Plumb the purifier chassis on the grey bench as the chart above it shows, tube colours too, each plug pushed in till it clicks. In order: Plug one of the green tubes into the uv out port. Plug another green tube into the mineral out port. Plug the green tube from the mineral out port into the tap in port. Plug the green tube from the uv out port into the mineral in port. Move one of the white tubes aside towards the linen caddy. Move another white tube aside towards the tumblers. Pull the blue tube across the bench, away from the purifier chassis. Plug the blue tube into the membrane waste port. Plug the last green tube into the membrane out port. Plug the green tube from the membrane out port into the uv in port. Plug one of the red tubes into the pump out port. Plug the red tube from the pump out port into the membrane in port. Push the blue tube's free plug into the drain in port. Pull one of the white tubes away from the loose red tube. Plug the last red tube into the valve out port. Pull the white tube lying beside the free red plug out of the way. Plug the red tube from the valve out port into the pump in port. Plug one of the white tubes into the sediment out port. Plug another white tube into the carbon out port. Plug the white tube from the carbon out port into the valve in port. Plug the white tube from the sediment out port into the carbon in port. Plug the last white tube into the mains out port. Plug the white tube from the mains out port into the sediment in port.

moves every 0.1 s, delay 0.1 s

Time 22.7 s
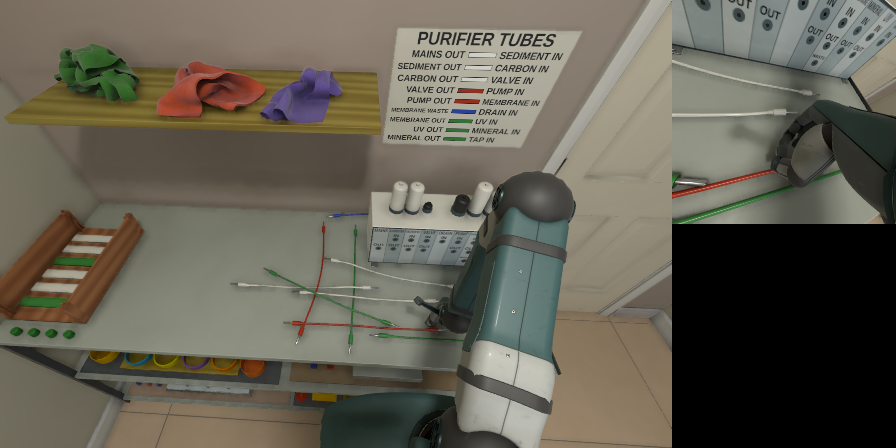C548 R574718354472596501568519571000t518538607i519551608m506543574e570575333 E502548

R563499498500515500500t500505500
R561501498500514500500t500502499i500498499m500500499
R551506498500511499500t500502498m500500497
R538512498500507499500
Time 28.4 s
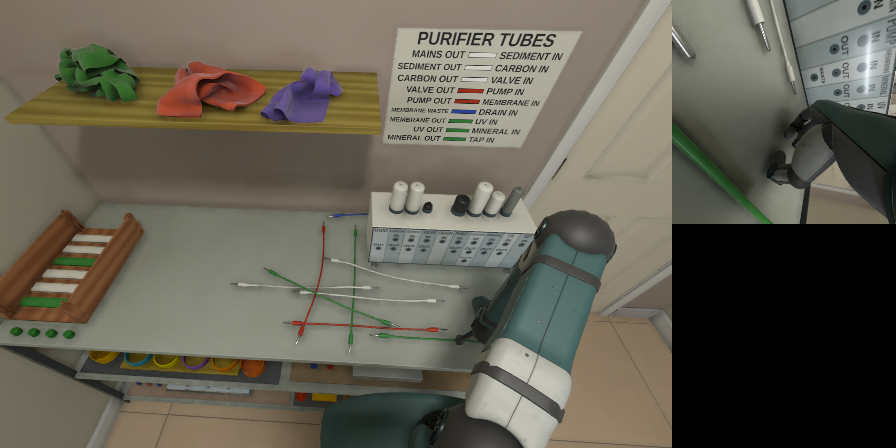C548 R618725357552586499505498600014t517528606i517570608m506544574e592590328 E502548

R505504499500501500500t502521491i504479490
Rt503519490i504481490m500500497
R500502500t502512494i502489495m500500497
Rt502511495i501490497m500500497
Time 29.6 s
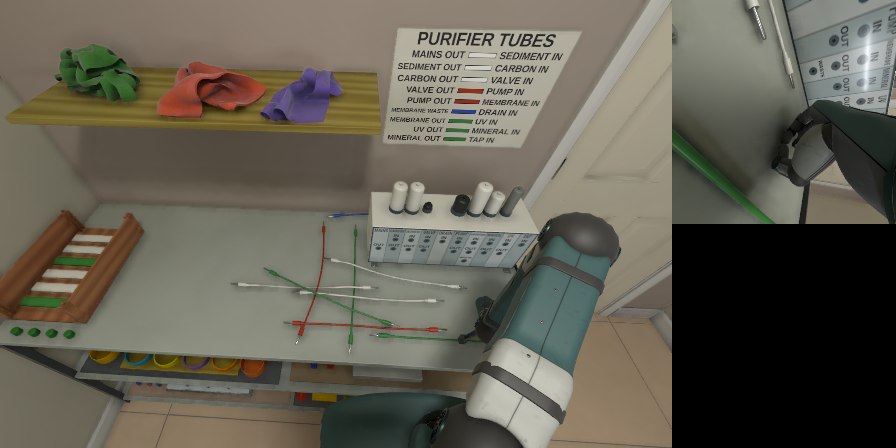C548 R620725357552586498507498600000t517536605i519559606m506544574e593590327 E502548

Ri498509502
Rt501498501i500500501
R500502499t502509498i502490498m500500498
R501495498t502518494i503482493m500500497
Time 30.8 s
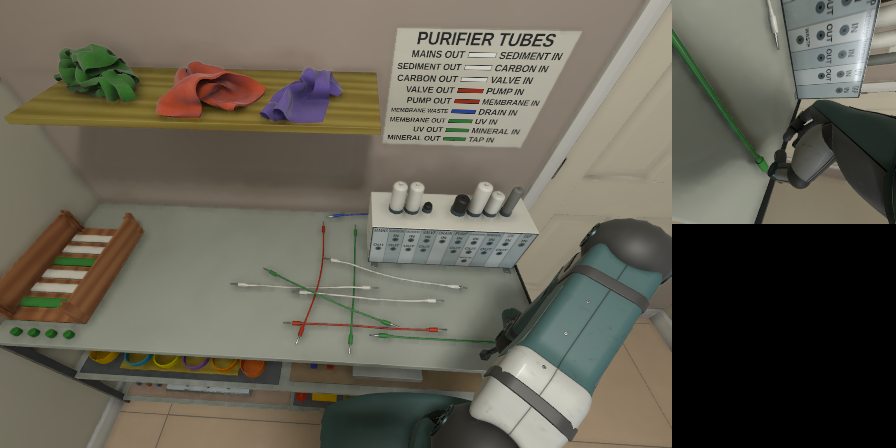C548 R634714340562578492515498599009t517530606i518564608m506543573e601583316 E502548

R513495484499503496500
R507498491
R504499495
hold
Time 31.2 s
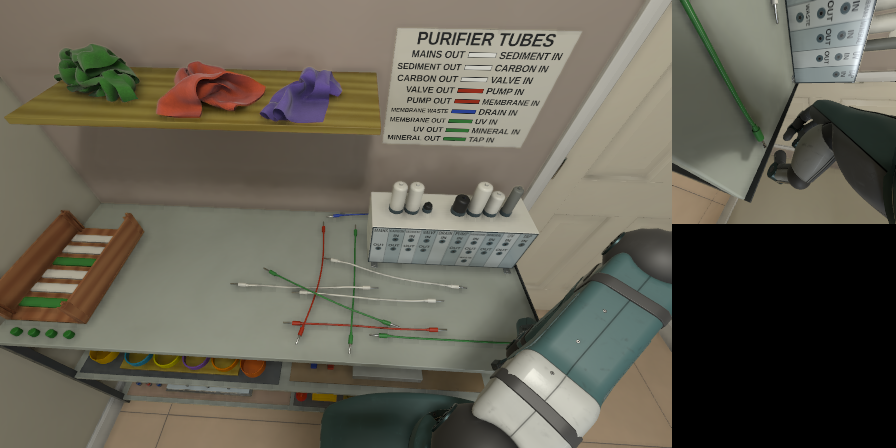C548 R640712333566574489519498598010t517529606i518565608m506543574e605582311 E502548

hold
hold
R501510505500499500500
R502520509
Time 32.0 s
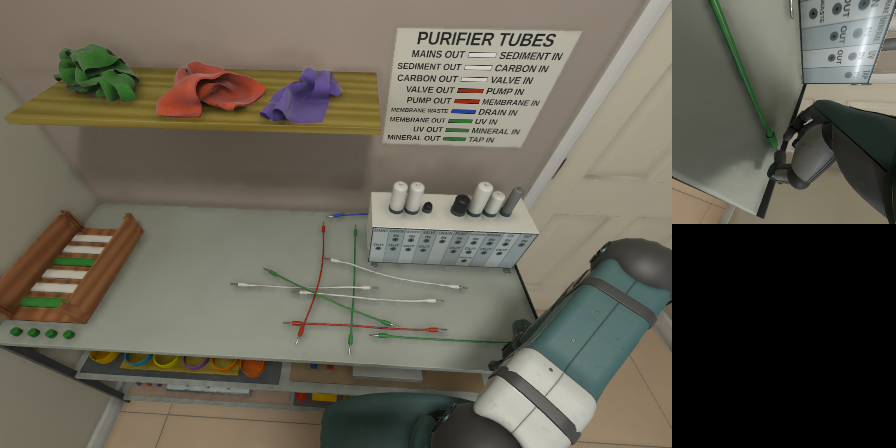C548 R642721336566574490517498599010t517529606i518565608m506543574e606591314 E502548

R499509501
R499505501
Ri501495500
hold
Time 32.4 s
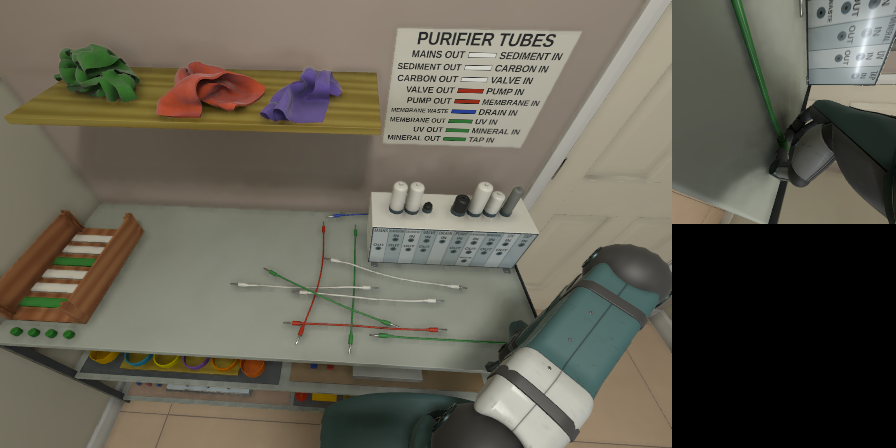C548 R642724337566574490517498599004t517533606i518562608m506543574e607595315 E502548

Rt501499500i501495500
Rt501502498i501496498m500500499
R499504498t502511494i502489493m500500497
Rt503519489i504483488
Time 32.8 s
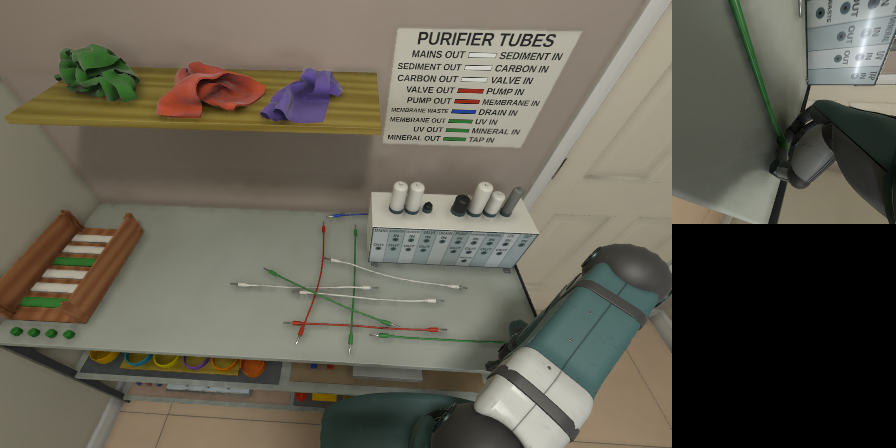C548 R642724337566574491517498599003t517533606i518559608m506543574e607595315 E502548

Rt503520489i504481488m500500497
R500501499t503521489i504480488m500500497
R499492499t503521488m500500497
R499481503499499500500i504479487m500500497
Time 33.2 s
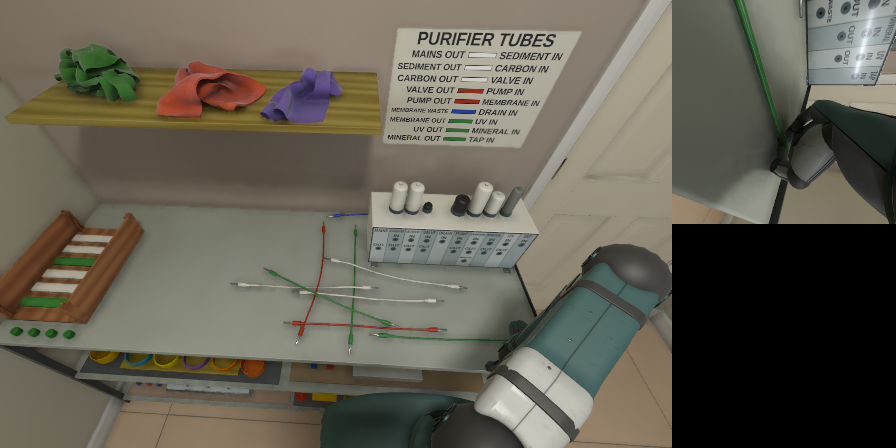C548 R642724337566574490517498599001t518535605i518559607m506543570e607595315 E502548

R499473518497494499500t503519488i504481486m500500497
R498472534494489497500t502515491i503484489m500500497
R496477543490484495500t501511494i502488492m500500497
R496482544486480493500t500510494i502489493m500500497
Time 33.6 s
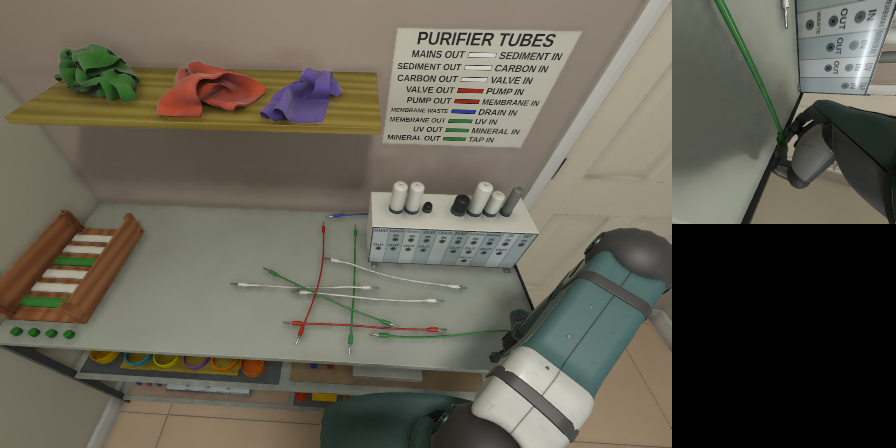C548 R641715344568573493509502600001t518535606i518559608m506544567e602585316 E502548

R496485541483478491500t501512493i503487492m500500497
R495488536482477490500t501515491i503485490m500501498
R495491532481476490500t501517490i503483489
R496493529481475489500t502518489i502481487
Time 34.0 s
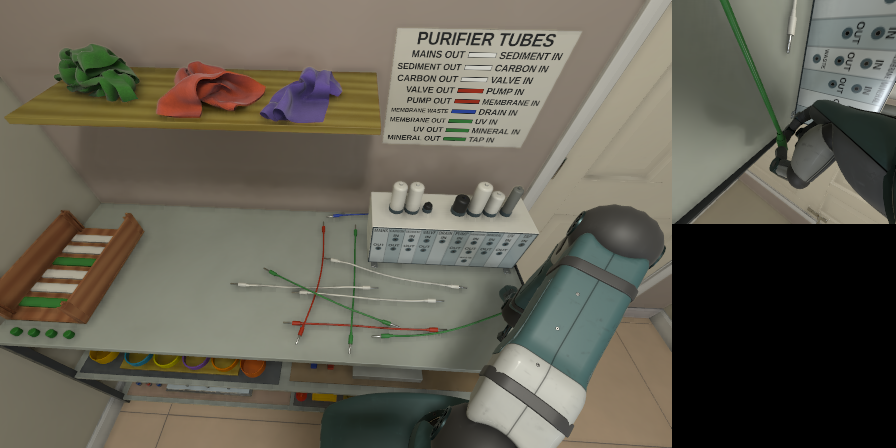C548 R640708361578563499480526595001t518535606i520559608m506544563e594579320 E502548

R496494525481475489500t503520488i503480485m500501500
R496495523481475489500
R496495521482474489500t504520487
R497496520482474489500i505479484
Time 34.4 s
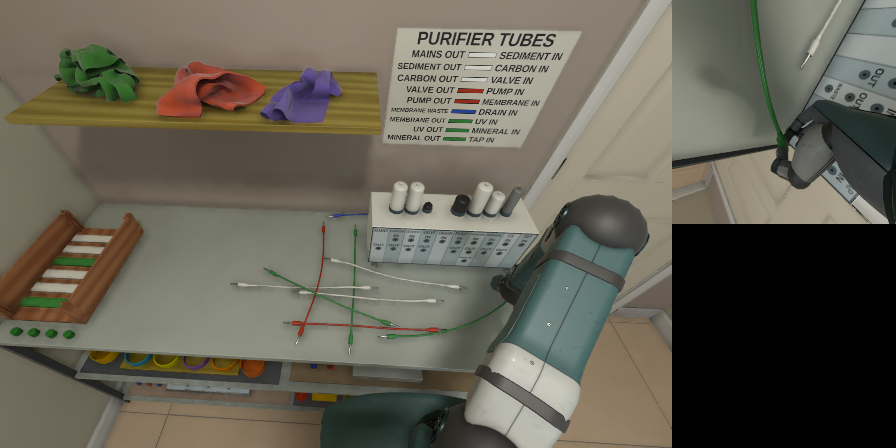C548 R639705372585551513456555571002t517535606i518559609m506545563e590577323 E502548

R497497518483474489500
R497498518483473490500
R498498517483473490500
R498498516484473491500
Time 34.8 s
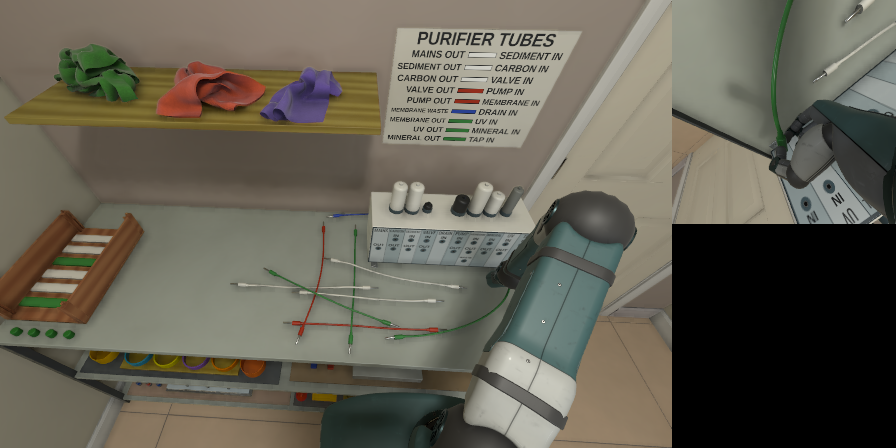C548 R638703381583544534446577535002t519535606i518559608m506545563e587577325 E502548

R498500517486475492500
R499502518489479494500t500518489i504483488m500500499
R500503518493487496500t499514492i503486491m500501498
R501503517497493498500t498509494i502490493
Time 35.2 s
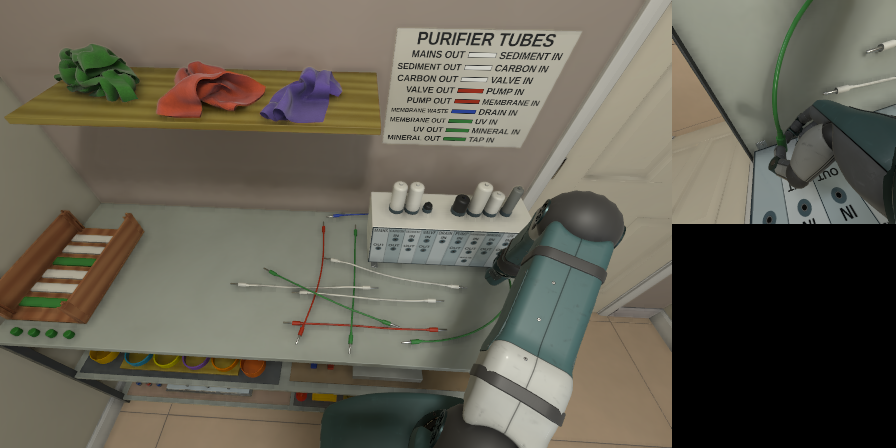C548 R637703389573543553450586499002t520535606i518558608m506545563e586579327 E502548

R500502511t498509495i502490494
R500501506t499509495m500499501
hold
hold
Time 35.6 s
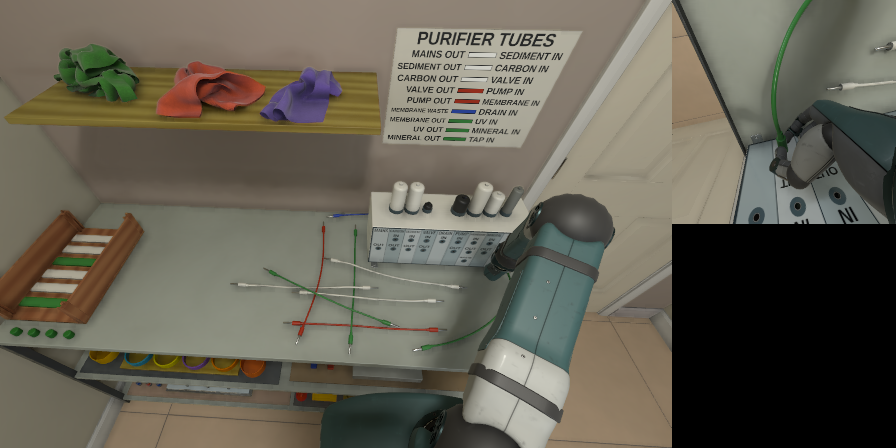C548 R637704394570543557451587493003t518534606i518558608m506546561e586582328 E502548

hold
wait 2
R498498502500499500500
R497496504
hold
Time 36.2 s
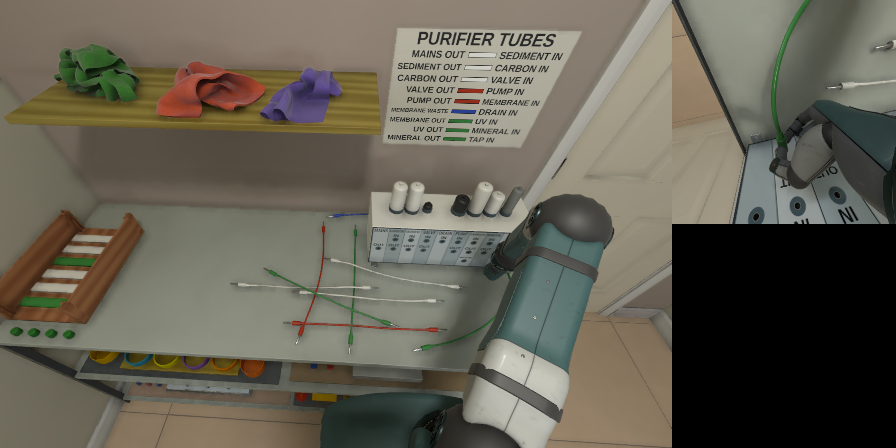C548 R637704395570543557451587493002t518534606i518558608m506545562e585582329 E502548

R499498502
R500500502
R500500502
R500500503
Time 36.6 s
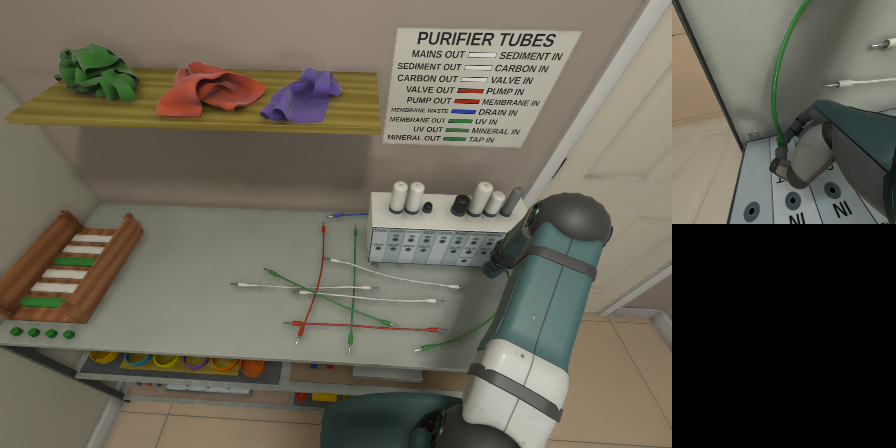C548 R636703396570543557451587493002t518534606i518558608m506545562e585582329 E502548

R501500504
R501500505500499500500
R500500505
hold
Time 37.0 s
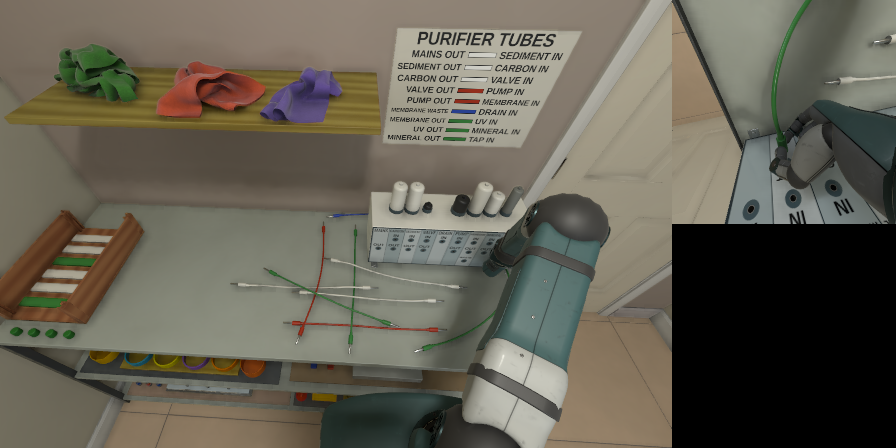C548 R636703398569543557451587493002t518534606i518558608m506545562e585583329 E502548

hold
hold
hold
R500500500
R500500504501500500500
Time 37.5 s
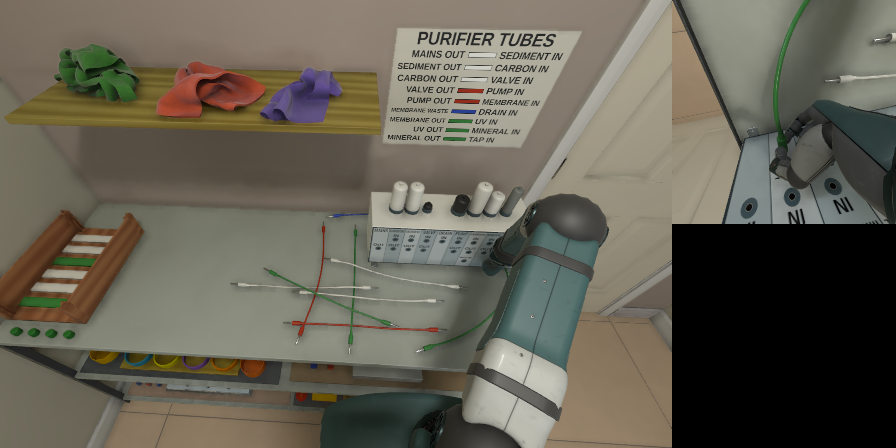C548 R636703398569543558451587493002t518534606i518558608m506545562e585583330 E502548

R501501511503501500500
R501501512503501500500t499505498i501495497
Rt499500500i500500501
R500499502t500498500i500502500
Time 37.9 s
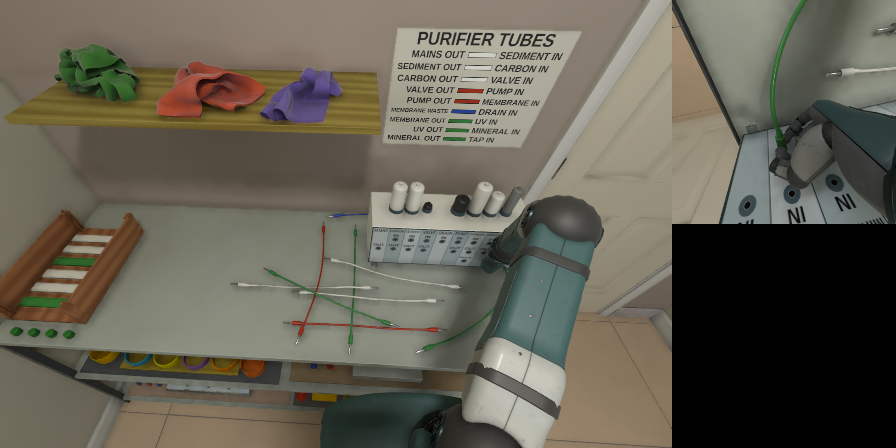C548 R636704401570542558452587496003t518534606i518558608m506545562e584585331 E502548

Rt500495500i499505500
R500500500t500493502i499507500m500499503
R500501500t500496500i499506500m500499506
R500501497500503502500t500499500i500503500m500500507
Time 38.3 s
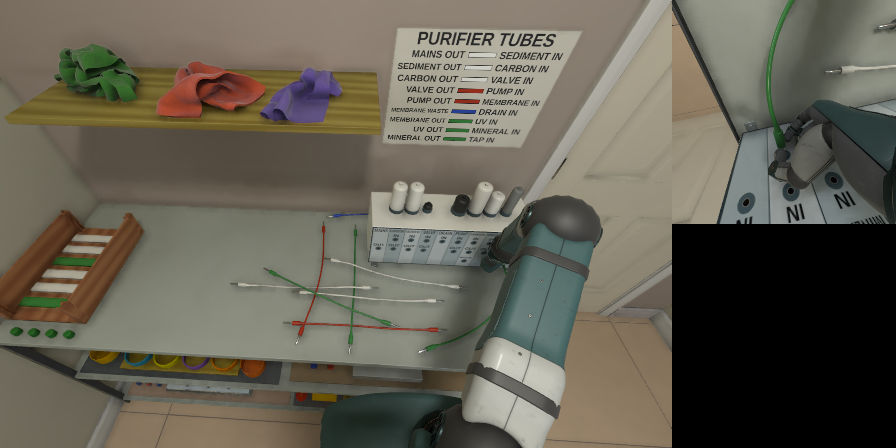C548 R636704402570541558452587496009t518530607i518563608m506545563e584585331 E502548

R500500492499508506500m500500506
R500499488498512509500i500499500m500500506
R500499488497513509500m500499505
R501500491498510507500t500502499i500498499
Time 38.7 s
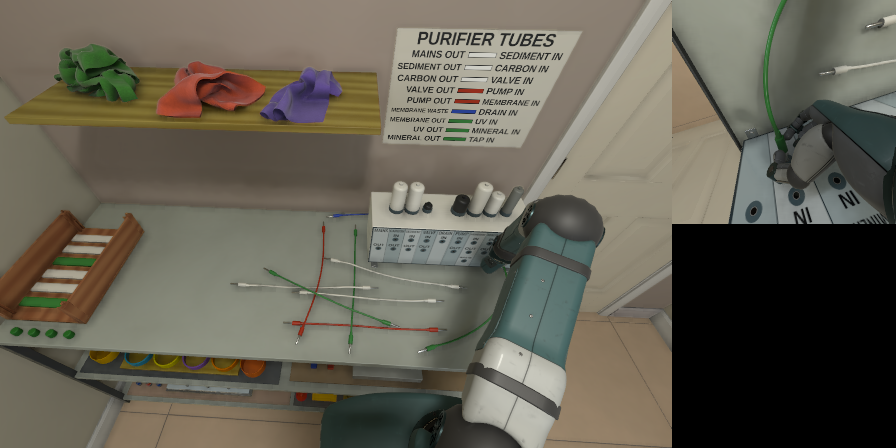C548 R636704398572547550445584500011t518529607i518566608m506544571e585584330 E502548

R502501496t500505498i501496498m500500499
R502501499t500502499i501498499m500500501
Rt500503499i501496499m500500499
Rt500498501i500501501m500500502
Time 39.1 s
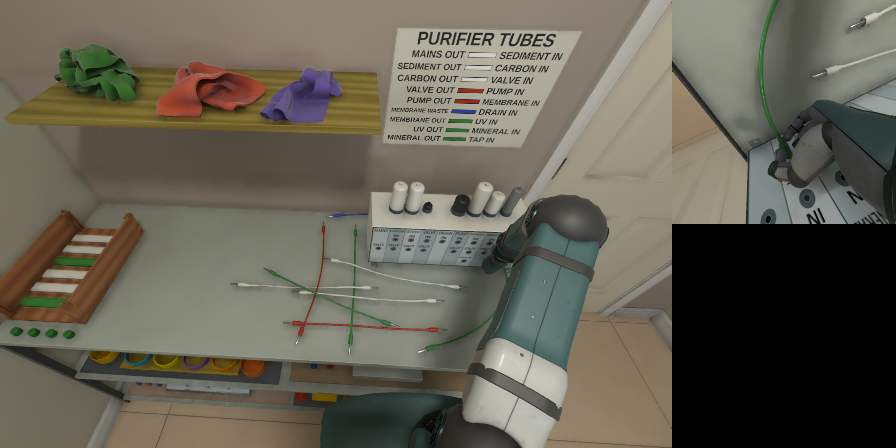C548 R637704396574552543441580503006t518532605i518563607m506543573e585583329 E502548

Rt500503499i500496499m500500499
Rt501510496i501490495m500500497
Rt502519490i503482489
Rt503519490i504483490m500500497
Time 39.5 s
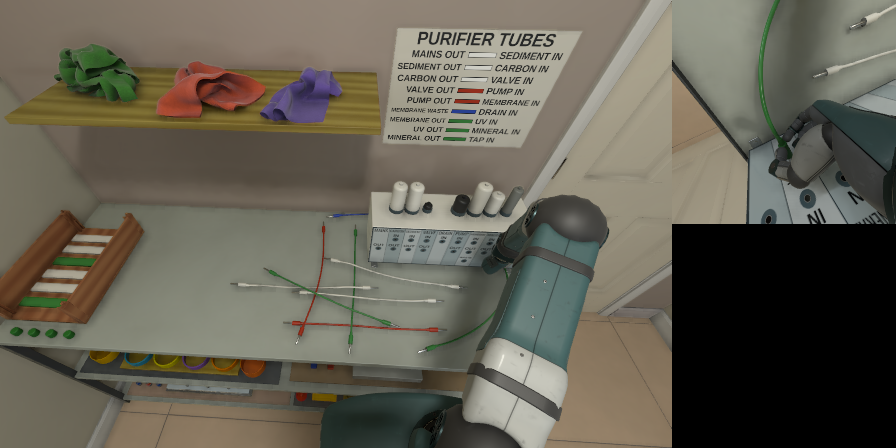C548 R637704396574552543441580503002t518534605i518560606m506543572e585583329 E502548

Rt502520488i504481489m500500497
Rt502521487m500500497
R501501500t502522485m500500497
Rm500500497
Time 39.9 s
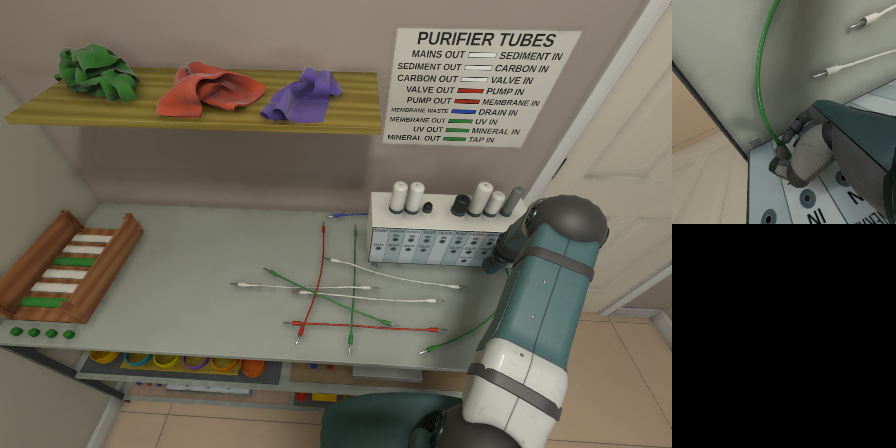C548 R637704396574552543441580503001t519534607i519558606m507543568e585583329 E502548

R502501500t502522484m500500497
hold
R502501501m500501498
R502501503
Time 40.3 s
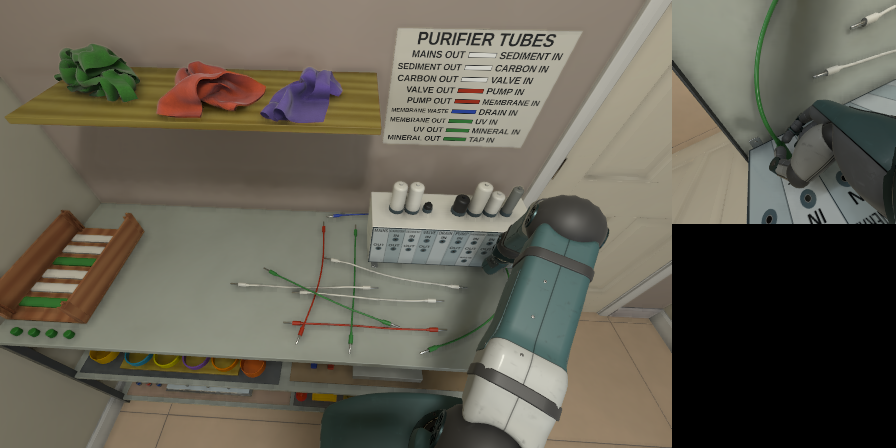C548 R637704396574552543441581503001t519535607i518558606m507543565e585584330 E502548

R503500505
R505500508500501501500
R506500510
R507500512
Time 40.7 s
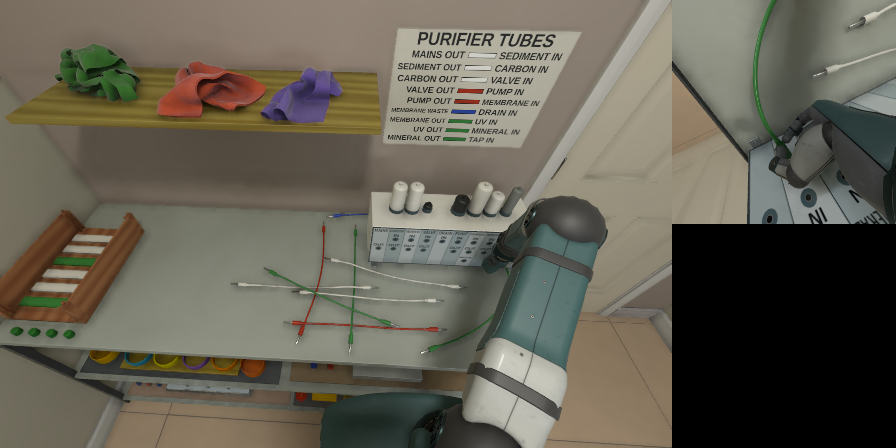C548 R638704397573553542440580504002t520535607i519558606m507544564e586584330 E502548

R506500512
R505499513
R505500513
R506500513
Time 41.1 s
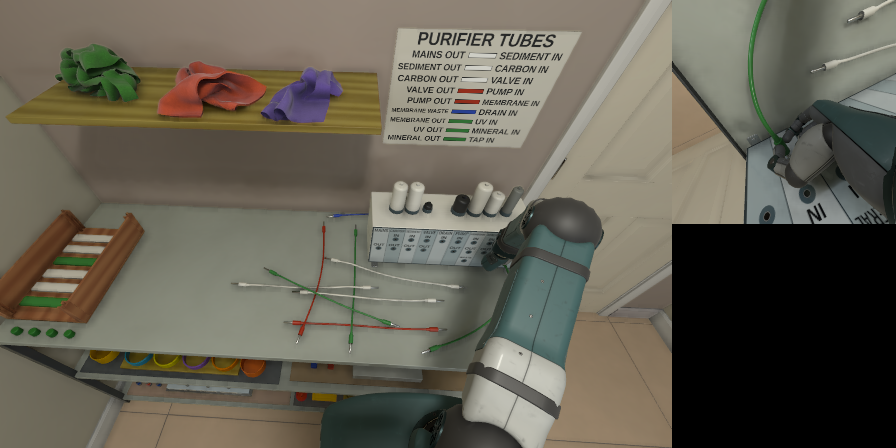C548 R638704399573554542440580503001t521535606i519559605m507544564e586585331 E502548

R506500511
hold
hold
hold
hold
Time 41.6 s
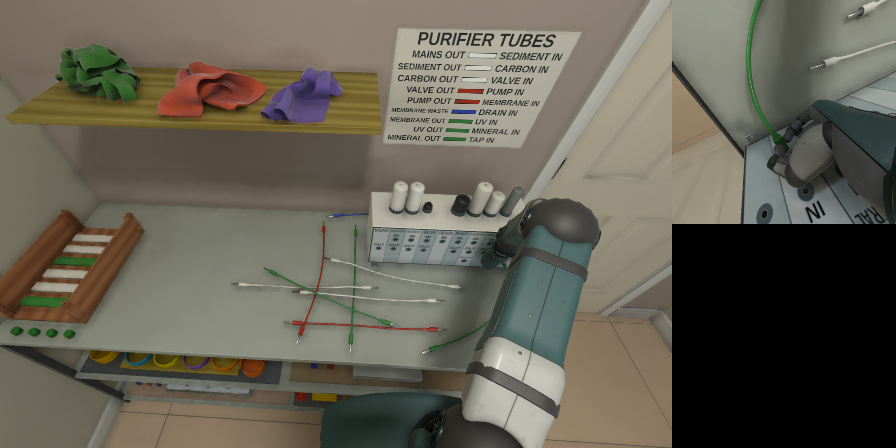C548 R638704400573554542440580503001t522535606i519559605m507544564e586586331 E502548

R505500504t499511494i502489496
R505500501t500499500i500499500
R505500501t500498500i500502500
R503500501t500495500i499504499
R498500501
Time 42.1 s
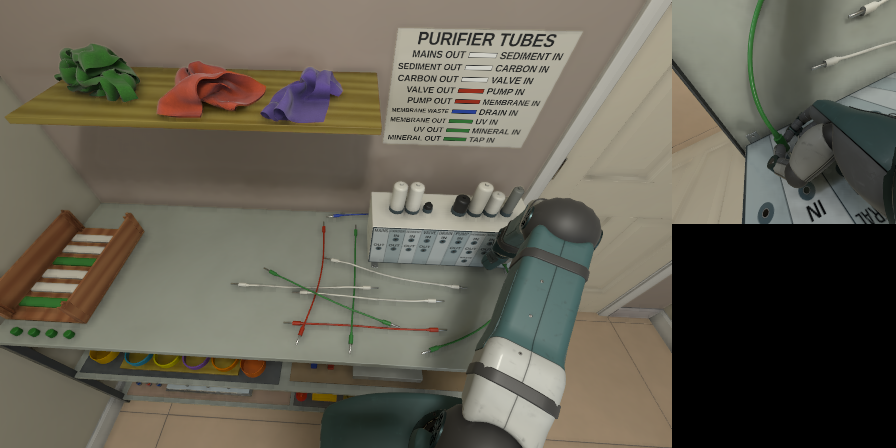C548 R639704400573553542440580504003t522535605i518561606m507544564e585586330 E502548

R493499500
R494498494t500498501m500500501
R497499488t496500501i500502502m500499511
R500501489500499499500t496502500i500500501m500499510
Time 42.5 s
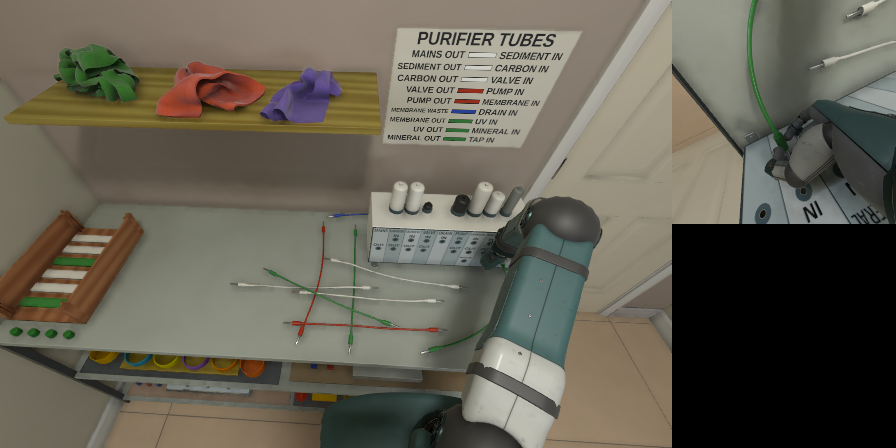C548 R637704399573553542440580504008t522531605i518564606m507544564e585585330 E502548

R502502495t497500501i500499502m500500508
Rt499502500i500498500m500501502
Rt500499501i500499501m500500501
Rt499504500i500495500
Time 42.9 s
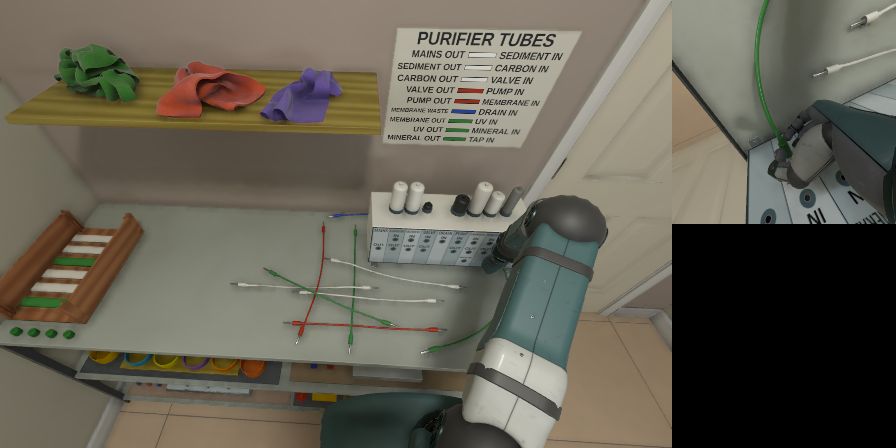C548 R637705396574552543441580503007t518531606i518563608m507544574e585584330 E502548

hold
Rt500504500i501495500
Ri500501500
Rt501501498i501496498
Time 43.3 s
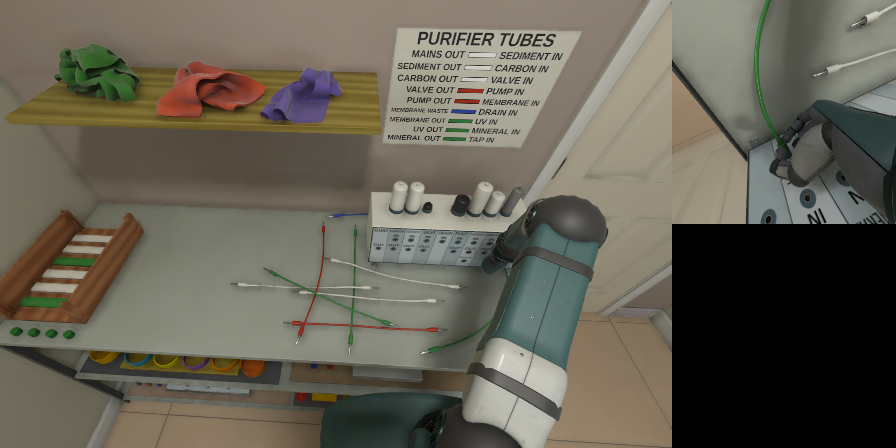C548 R637705396574552543441580503002t517534607i518560608m507543574e585584330 E502548

Rt501510494i502488493m500500497
Rt502517489i504481488
Rt503520487i505480486m500500497
Rt503522486i505479486m500500497
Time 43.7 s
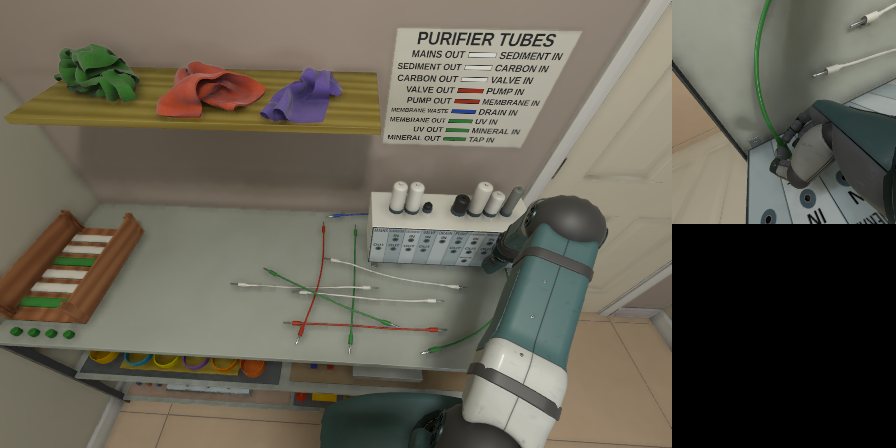C548 R637705396574552543441580503001t518534606i518559607m507543572e585584330 E502548

R501500500t502519488i504482489m500500497
Rt501515491i503486493m500500497
R501500500t500511493i502490495m500500497
R501500501t501513492i503488493m500500497
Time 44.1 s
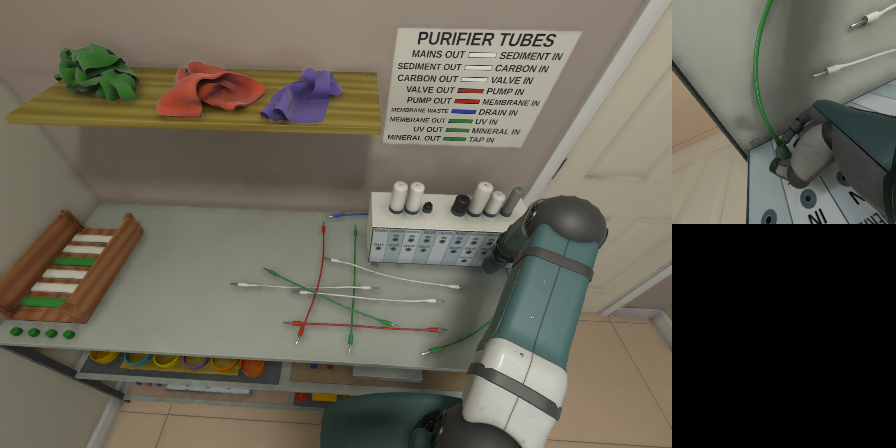C548 R637705396574552543441580503001t518534607i518558608m507543569e585584330 E502548

R503500504i502488493m500500497
R504500507500501501500t500510494i500490494m500500497
R504499509t500512493i498489493
R504499509t501514493i503485491m500501498
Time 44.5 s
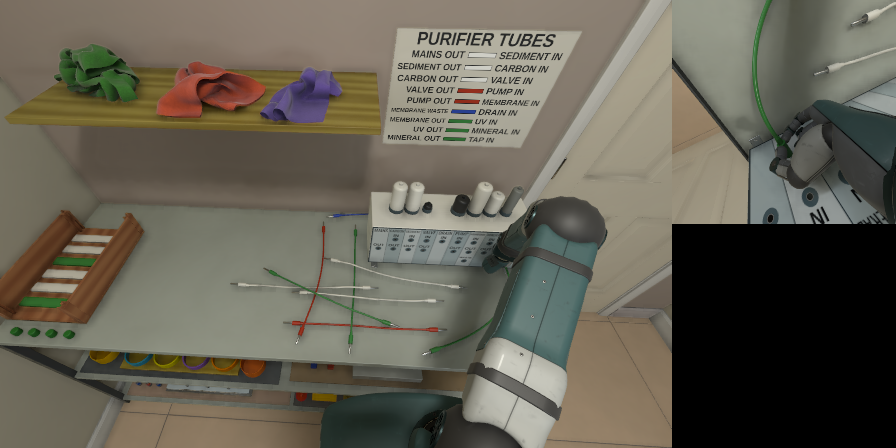C548 R638705397574553542440580504001t518535605i518558608m507543565e586585330 E502548

R502498508t501515493i503484490
R501498507t501516492i504482489m500501499
R501498507t501518490i503480487
R502497505t501519489i503479486
